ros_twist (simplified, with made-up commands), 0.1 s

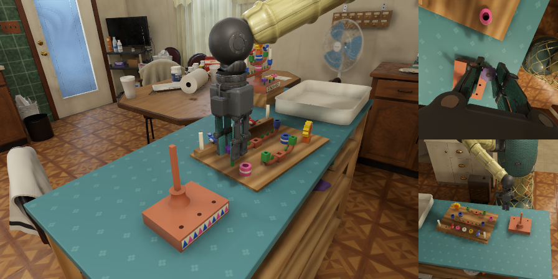R 768 -92 155, 0 0 -100, -99 16 0, 28. Camera 503 370 436, 52 -73 -44, -83 -56 -5

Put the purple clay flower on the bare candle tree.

twist: {linear: {x: 0.023, y: 0.233, z: -0.005}, angular: {x: -0.01, y: 0.00, z: 0.11}}
gripper: {position: 0.023}
